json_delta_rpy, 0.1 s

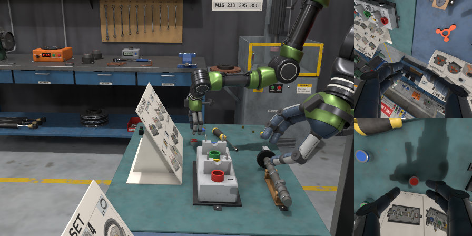R 556 -192 78, 0 0 -100, -29 96 0, 51, tips 0 -35 146, 12 34 146, -12 34 146. L 406 577 326, 61 -33 -72, -1 91 -42, 42, tips 0 30 145, 12 -29 147, -12 -29 147. Base. Camera 569 1191 585, 4 -95 -32, -100 -5 1

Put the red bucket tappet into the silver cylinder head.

{}
